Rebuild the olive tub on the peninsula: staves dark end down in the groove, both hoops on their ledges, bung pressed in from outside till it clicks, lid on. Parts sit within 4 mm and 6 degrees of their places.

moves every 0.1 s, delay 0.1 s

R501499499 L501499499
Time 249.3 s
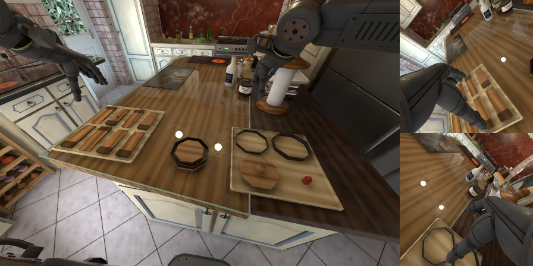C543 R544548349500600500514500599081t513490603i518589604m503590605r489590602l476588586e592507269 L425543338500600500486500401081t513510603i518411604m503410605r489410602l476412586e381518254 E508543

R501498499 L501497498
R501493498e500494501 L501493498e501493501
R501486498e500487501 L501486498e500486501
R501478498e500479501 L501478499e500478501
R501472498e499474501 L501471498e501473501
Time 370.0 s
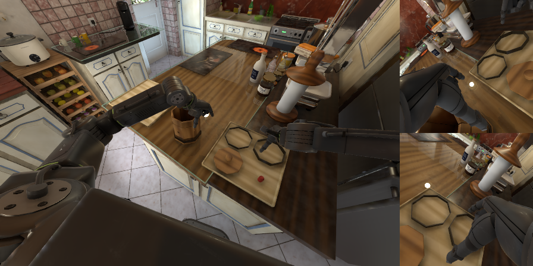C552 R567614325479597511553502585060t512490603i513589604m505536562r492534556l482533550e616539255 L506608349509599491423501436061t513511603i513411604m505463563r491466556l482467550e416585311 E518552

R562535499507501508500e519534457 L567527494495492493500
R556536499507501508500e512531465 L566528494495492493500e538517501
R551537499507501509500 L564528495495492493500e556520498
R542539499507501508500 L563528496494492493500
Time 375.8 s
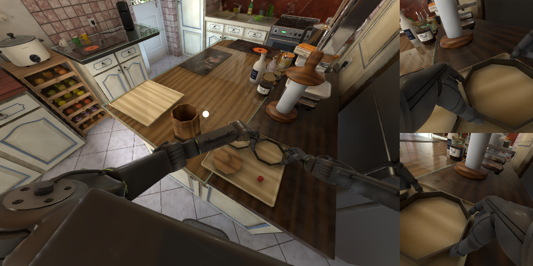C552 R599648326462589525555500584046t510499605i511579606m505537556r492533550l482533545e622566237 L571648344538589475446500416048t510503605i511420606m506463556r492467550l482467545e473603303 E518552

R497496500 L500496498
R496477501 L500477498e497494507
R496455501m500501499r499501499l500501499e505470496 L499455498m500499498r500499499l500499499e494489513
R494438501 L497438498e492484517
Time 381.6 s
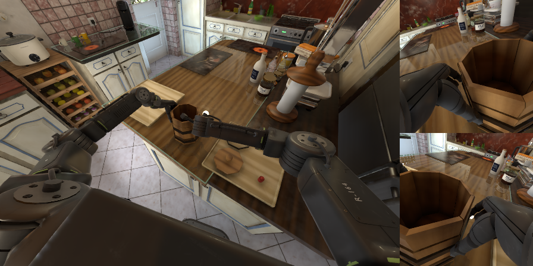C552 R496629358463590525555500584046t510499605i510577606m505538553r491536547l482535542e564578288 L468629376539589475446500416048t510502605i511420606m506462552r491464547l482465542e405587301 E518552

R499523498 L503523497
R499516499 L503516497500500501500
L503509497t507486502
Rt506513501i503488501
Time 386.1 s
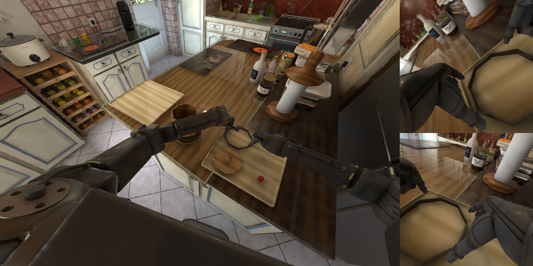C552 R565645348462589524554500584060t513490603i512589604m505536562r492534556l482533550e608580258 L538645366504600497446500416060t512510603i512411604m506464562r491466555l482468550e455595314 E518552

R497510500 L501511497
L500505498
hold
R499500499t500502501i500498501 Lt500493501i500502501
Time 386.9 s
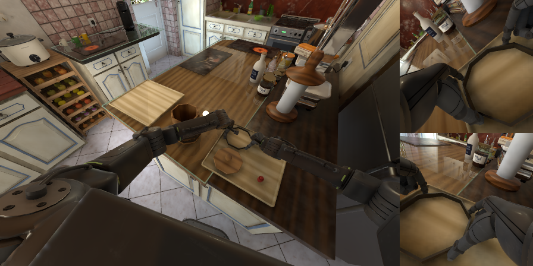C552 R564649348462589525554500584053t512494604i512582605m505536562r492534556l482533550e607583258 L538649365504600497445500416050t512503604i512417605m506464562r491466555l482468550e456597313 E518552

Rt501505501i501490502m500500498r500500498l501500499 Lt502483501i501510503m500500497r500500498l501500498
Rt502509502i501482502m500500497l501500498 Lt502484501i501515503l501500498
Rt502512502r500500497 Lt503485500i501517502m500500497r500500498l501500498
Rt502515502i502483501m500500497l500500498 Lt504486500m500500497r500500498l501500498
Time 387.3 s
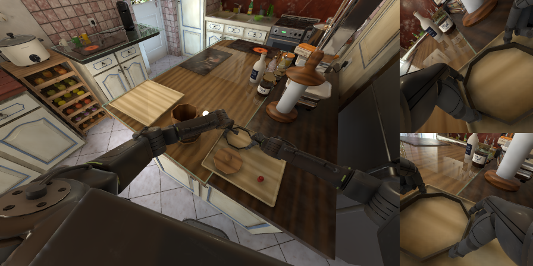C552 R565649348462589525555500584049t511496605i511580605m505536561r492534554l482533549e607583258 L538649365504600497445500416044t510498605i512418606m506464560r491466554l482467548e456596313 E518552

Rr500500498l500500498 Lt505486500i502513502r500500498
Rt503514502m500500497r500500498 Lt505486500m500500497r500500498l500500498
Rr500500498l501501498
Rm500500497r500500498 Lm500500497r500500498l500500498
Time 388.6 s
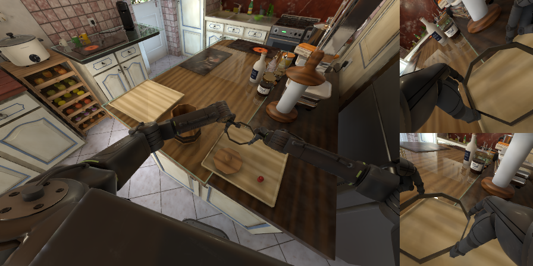C552 R564635348462589525555500584047t510497605i511578606m505537553r492535548l482535543e610577258 L538635365504600498446500416042t510497605i511422606m506463553r492464547l482465543e454593315 E518552

R483431501e503468509 L487430500e487467517
R474434503e497471515 L478433502498500498500e476458519
R465439504e490475521 L469439503497500497500e465451518
R453447506e482480529 L457448504496500496500e455455512
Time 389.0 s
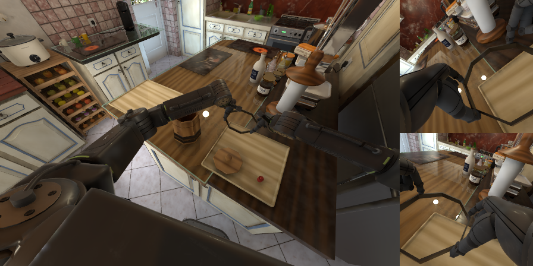C552 R559614349462589525555500584047t510498605i511578606m505537553r491536547l482535543e612566260 L532614366505600497445500416042t510496605i511422606m506462553r492464547l482465543e448583320 E518552

R444456507e474484535 L447457505496500495500e449467503
R436467508e467487539 L439467506496500495500
R432477508 L435476507496501495500
R430486508e453489542 L433486508496501495500
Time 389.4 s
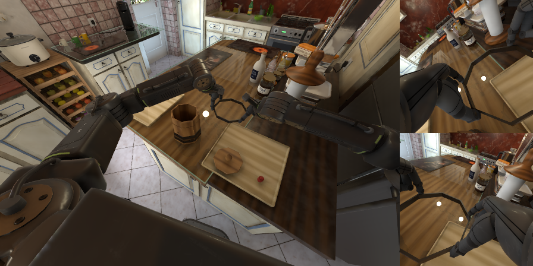C552 R543600352462589525555500584047t510498605i511578606m505537553r491536547l482535543e606560269 L516600369510599494446500416042t510496605i510422606m506462553r492464547l482465543e432571323 E518552

R430492508e451485539 L433493508496500495500
R432498508e447479537 L436498507497500495500
R435502507501500500500e448485531 L439503506497500495500
R440506507e448494526 L443506506497500495500e465502477
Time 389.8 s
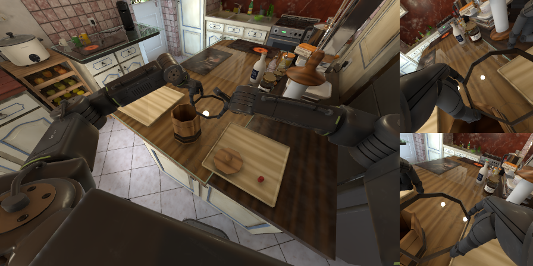C552 R521598355462589524555500584047t510498605i511578606m505537553r491536547l482535543e591555282 L494598372516598490445500416042t510496605i510422606m506462553r492464547l482465543e415569316 E518552

R444509506e449504522 L448509506497500495500
R450512505t506513502e454508517 L453512505497500495500
R455514504e458510513 L458514504497500496500
R463516503 L467517502
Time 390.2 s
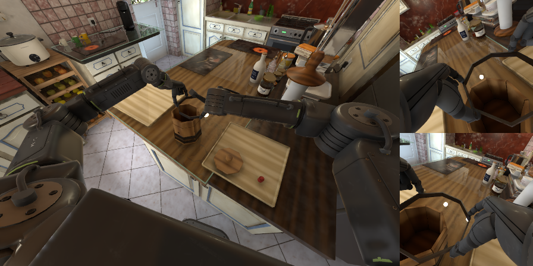C552 R504602357463590524555500584047t510498605i511578606m505537553r491536547l482535543e576555290 L477602375521597486445500416042t510496605i510422606m506462553r492464547l482465543e404570308 E518552

R472517502 L476518501
R483513501 L487513499
L495507498
hold
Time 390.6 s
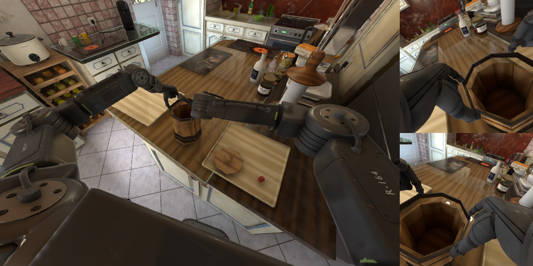C552 R496607358463590525555500584047t511497605i510578606m505537553r491536547l482535543e567558292 L469607376523596485445500416042t510496604i510422606m506462553r492464547l482465543e399570304 E518552

hold
hold
R499503499500499500500 L502504497500499499500
R499507500500498500500 L502508496500498499500
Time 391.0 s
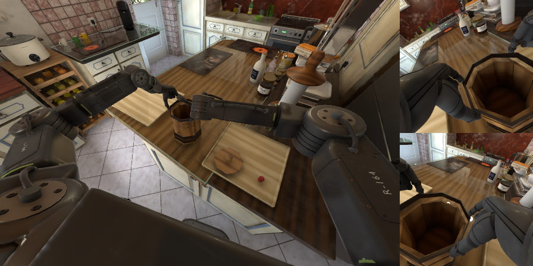C552 R495607358463589525555500584047t511497605i511578606m505537553r491536547l482535543e566559292 L468607376523596485445500416042t510496605i510422606m506462553r492464547l482465543e399570304 E518552

R499509500 L502510496
R499509500 L502509497
R499510499 L503510497i502509501
R499511499 L503511497
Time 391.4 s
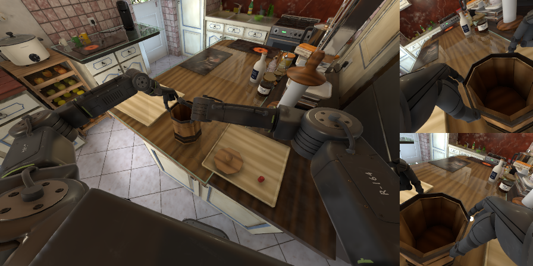C552 R495610359463590524553500585047t511497605i511578606m505537553r491536547l482535543e566560292 L468610375523596486447500415042t510496605i510422606m506462553r492464547l482465543e398571303 E518552

R499513499 L503514497
R499515498 L503515497
R499516498e496517498 L503516497
R499515499e496519497 L503514497
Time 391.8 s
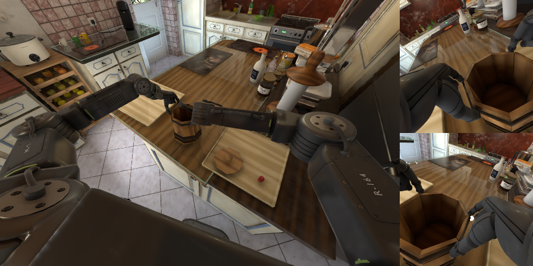C552 R495615359463590524553500585047t511497605i511578606m505537553r491536547l482535543e565563292 L468615375523596485447500415041t510495605i510421606m506462553r492464547l482465543e399573303 E518552

R499510499 L503510497
hold
hold
hold
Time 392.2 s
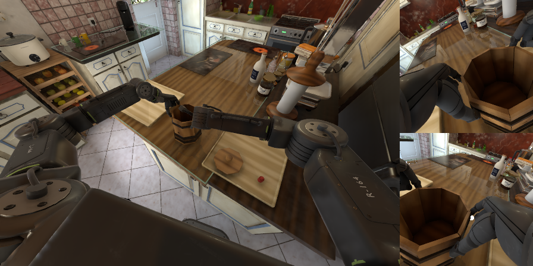C552 R495619359463590524553500585047t511497605i511578606m505537553r491536547l482535543e565568291 L468619375523596485447500415041t510495605i510421606m506462553r492464547l482465543e399574303 E518552

R499499498t505510502i502489501 L502500498t505491501i501508502
R500499498t502503501i501496501 L501500499t502497500i501503500
R501499498t500499500i500501500 L500500500t500501500i500500499
R504499496t500499500i500501500 L498500500499500500500t500501500i500499500
R513497490500497499500t500498499i500502500 L492499501497499499500t500501500i500497499
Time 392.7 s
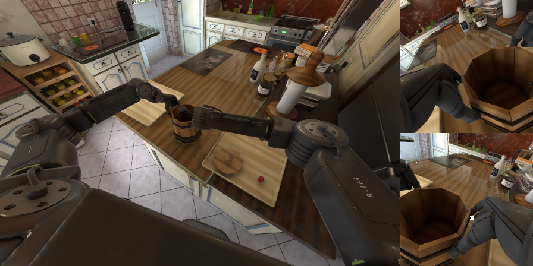C552 R495619359462589524553500585049t511496605i510579606m505537553r491536547l482535543e565568291 L468619376524596486447500415043t509497604i510421606m506462553r492464547l482465543e399574303 E518552

R524493482499494498500t500498499i500502500 L485497502494497498500t500502500i500496499
R537489472497489496500t501496499i501507499m500499503r500499502l500499502 L478496498489495495500t501507500i501493498m500501502r500500501l500500501
R548488463496484494500t501495499i501507498m500499506r500498505l500498505e558481482 L475497492484492494500t502512499i502492498m500501505r500501503l500501503
R555492458496481492500i502506499m500499506r500500504l500499503e564478475 L474498486480491492500i502493498m500502506r500503504
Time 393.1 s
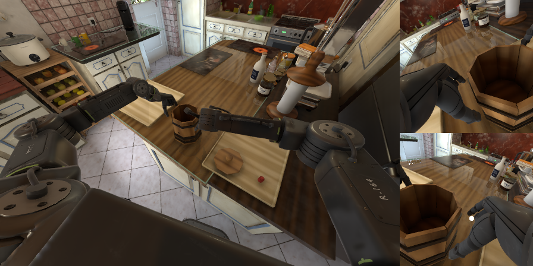C552 R502617354463590521548499588053t511494604i511583605m505537554r491535548l482535543e574567289 L464619376526594480449496414047t510500605i510419606m506462553r492464547l482465543e399574302 E518552

R558498455496479492500t501498499m500500505r500500502e563480469 L475500482479490492500t502506499m500501506r500501504l501501504
R557506454496479491500m500500504r500500502l500500501e559486464 L475501480479490491500i501496499m500500504l500500503
R556512454496478491500t501499500e556490459 L477502478479490491500m500500503r500500502
R555516453497478491500e551491456 L478503477478489491500r500500502l500500501
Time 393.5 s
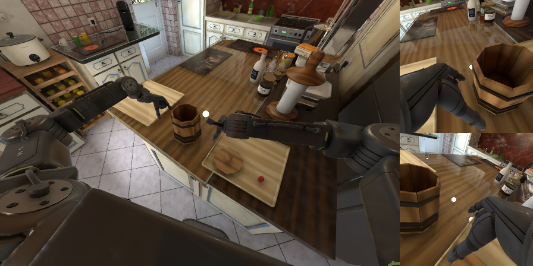C552 R519616340468594510528499596059t512491603i512588604m505536561r491534552l482534546e594560280 L455618371538585463458481412059t512510603i512414605m506464561r492465552l482467547e395572300 E518552

R555519453498479491500r500500502l500500501e547492453 L480504475478489491500l500500501
R554520452499479491500l501500501e543493450 L483505473479489491500r500500502
R553522453499479491500r500500502l501500501e538493449 L487505472479490491500
R550523453500479491500l500500501e533493449 L492506470479490491500r500501502l501501501
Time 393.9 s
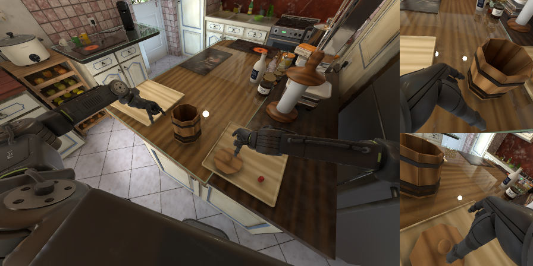C552 R537622325477597502504499600060t513490603i513589604m505536562r491534554l482533548e611558265 L449619363552569450466463414060t512510603i513411604m506464562r492466554l481466549e391571295 E518552

R548523455501479490500l500500501 L496507470479489491500
R545523457501479490500l500500501 L502507470479489491500
R542524459502480489500 L508507471479489490500
R536525464502481489500 L513506473480489490500
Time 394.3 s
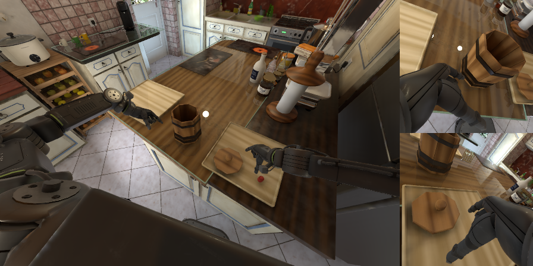C552 R554630311487599499480499598060t513490603i513589604m505536562r491534555l482533549e621556248 L447621353565550443471446421060t512510603i513411604m506464562r492467556l482467550e387569291 E518552

R530524470503483490500e509506468 L517506475481489491500
R520518480502488493500e506506478 L513504483486492494500
hold
hold
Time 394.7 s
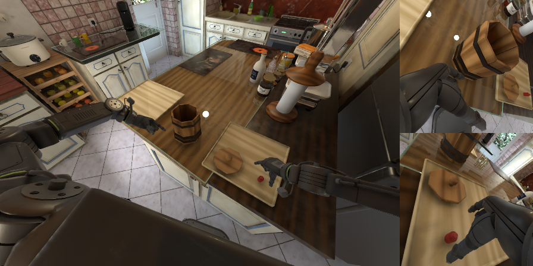C552 R564637301499600501461499592060t513490603i513589604m505536562r491534555l482533549e624557236 L452623346576530443474433431060t512510603i513411604m506464562r492467556l482467550e385569289 E518552

hold
hold
hold
hold
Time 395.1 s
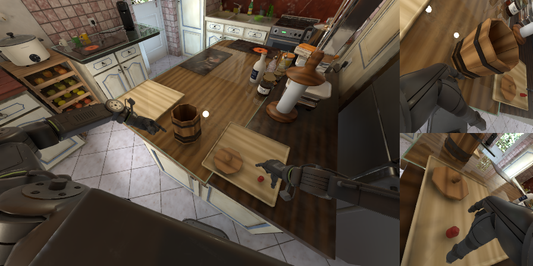C552 R565638300500600501459499591060t513490603i513589604m505536562r491534555l482533549e625558235 L453622345577528443474431432060t512510603i513411604m506464562r492467556l482467550e385569288 E518552

L501499498
R501500498 L502499497
hold
hold
hold
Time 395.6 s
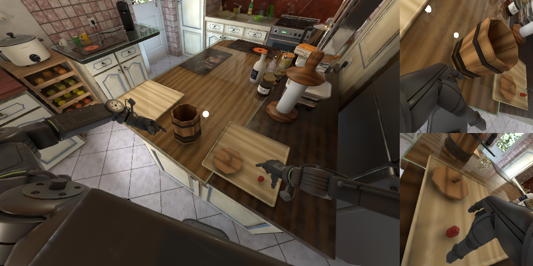C552 R566638300500600501459499591060t513490603i513589604m505536562r491534555l482533549e625558235 L453622345577528443474431432060t512510603i513411604m506464562r492467556l482467550e385569288 E518552

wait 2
Li502500500m499499508
Li504500500m498492526
Li506499500m499468539
Li505499500m500455533
Lm501461517
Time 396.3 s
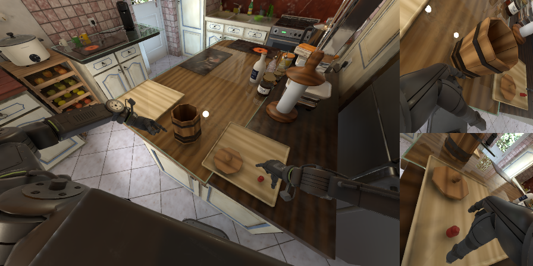C552 R566638300500600501459499591060t513490603i513589604m505536562r491534555l482533549e625558235 L453622345577528443474431432065t512510603i517411604m504455590r492467556l482467550e385569288 E518552

Lm502475502
Lm501488499
hold
Lm500497500
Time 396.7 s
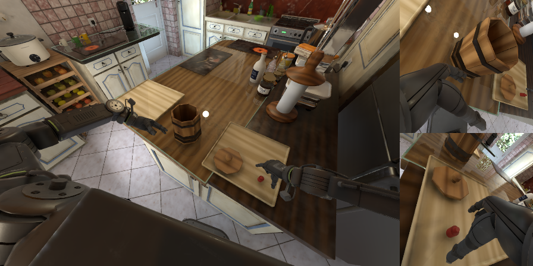C552 R566638300500600501459499591060t513490603i513589604m505536562r491534555l482533549e625558235 L453622345577528443474431432081t512510603i520410604m505413605r492467556l482467550e385569288 E518552

Ri502501500m499501508
Ri505501500m499509526
Ri506500500m499532539
Ri505500501m501545533
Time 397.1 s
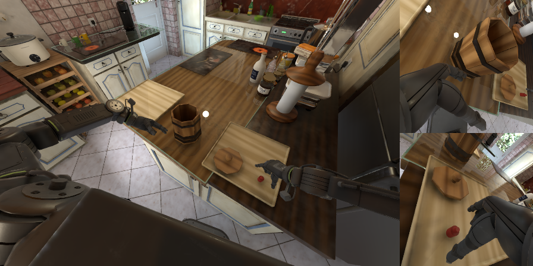C552 R566638300500600501459499591062t513490603i516589604m504540581r491534555l482533549e625558235 L453622345577528443474431432081t512510603i520410604m505410605r492467556l482467550e385569288 E518552

Rm501539516
Rm501525502
Rm500512499
hold
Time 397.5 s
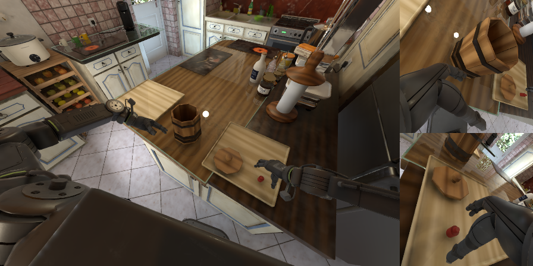C552 R566638300500600501459499591081t513490603i520589604m505586605r491534555l482533549e625558235 L453622345577528443474431432081t512510603i520410604m505410605r492467556l482467550e385569288 E518552

R500504499t500504501i500491501m500493500 L504500496497498498500t500496501i500509501m500505500
R500514500t500510501i500486501m500488500 L511502491491495495500t500490501i500514501m500511500
R500522500t500513501i500486501m500488500 L518504486486492492500t500488501i500514501m500512500
R500524499499500500500t500512500i500488500m500488500 L523504483482490490500t500488500i500512500m500512500
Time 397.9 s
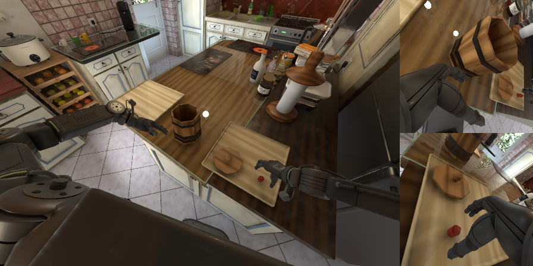C552 R566641300500600500459500591069t513497605i520578605m505580605r491534555l482533549e625559235 L455623343580522444474428435071t512503605i520422605m505418605r492467556l482467550e385569288 E518552

R500519499t500504500i500495500m500495500 L525504482481489490500t500489500i500512500m500512500
R500511499t500505500i500495500m500495500 L526503482480488490500t500488500i500506500m500512500
Rt500505500i500495500m500495500 L527503482480488490500t500495500i500505500m500505500
Rt500504500 L527502483480488489500t500496500m500505500
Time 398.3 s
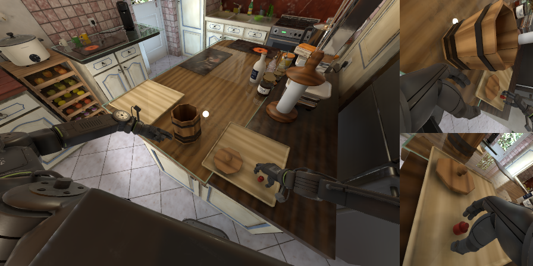C552 R566647300500600500459500591052t513506605i520569605m505571605r491534555l482533549e624562237 L463623338588501452473419449043t512489605i520434605m505433605r492467556l482467550e385572287 E518552

Rt500504500i500495500m500495500 L528502483480488489500t500497500e502509498
Rt500504500i500495500m500495500 L527502483481489489500i500501500e503511498
Rt500504500i500495500m500495500 L527502483481489489500t500499500e503516494
Rt500504500i500495500m500495500 L526502484481489489500t500497500i500502500m500502500e503521490
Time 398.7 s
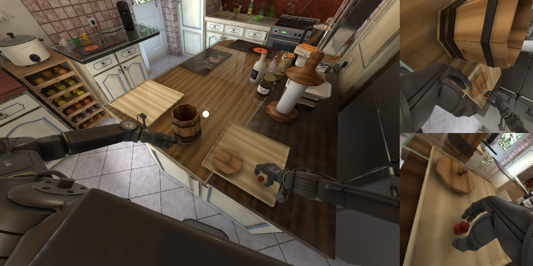C552 R566647300500600500459500591040t513511605i520562605m505564605r491534555l482533549e624563237 L473624333592481466468412464038t512486605i520436605m505436605r492467556l482467550e386575286 E518552

Rt500504500i500495500m500495500 L526501484480488489500t500499500i501500500m500501500e504525487
Rt500505500i500495500m500495500 L526500484480488488500e504527483
Rt500505500i500495500m500495500 L525500484481488488500i500499500m500499500e506530480
Rt500505500i500495500m500495500 L525499484481489488500e507532478
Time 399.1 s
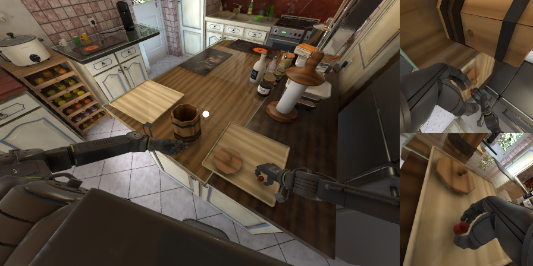C552 R566647300500600500459500591029t513516605i520556605m505558605r491534555l482533549e623563237 L482624329592463485460411480036t512485605i520436605m505437605r492467556l482467550e387582282 E518552

Rt500505500i500495500m500495500 L524499484481489488500e509533475
Rt500505500i500495500m500495500 L524499484481489488500e511534473
Rt500505500i500494500m500495500 L523498485481489488500e513534471
Rt500501500i500499500m500495500 L523498485480489487500e515534469
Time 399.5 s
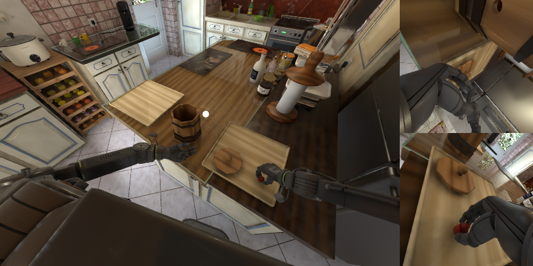C552 R565647300500600500459500591018t513521605i520551606m505552605r491534555l482533549e623563238 L490623325586450506450414493036t512485605i520436605m505436605r492467556l482467550e389593274 E518552

R499492500m500497500 L522497486480489487500e518533467
R495475503498500502500t500508498i499495498m500498498 L522496486481490487500e520532466
R489460507495500505500t501515497i499493498m500497498r500500498l501500498 L521494489482490488500e521529468
R482453513491500510500i499493498m500496498e498470515 L518493493485492490500e520525473
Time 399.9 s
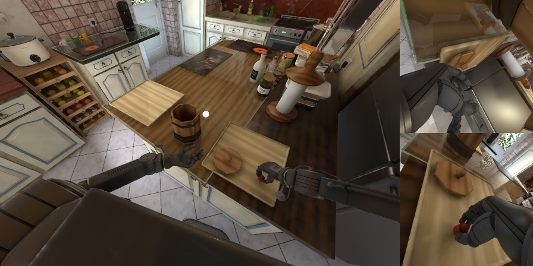C552 R565643301499600499459501591017t513521605i520550606m505550605r491534555l482533549e623561238 L497622321576442528438422505036t512485605i520436605m505436605r492467556l482467550e394604264 E518552

R474454517486501514500t501514497i499493498m500495498r500500498e493470524 L514492497488494492500e517518482
R468457522484501517500t501515496i498491497m500493497r500500498l500500498 L510493500493496495500e512512491
R464461525483501519500t502516495r500500498 L508494502e508507498
R462465527483501519500i498491497r500500498l500500498 L506494502e505504501
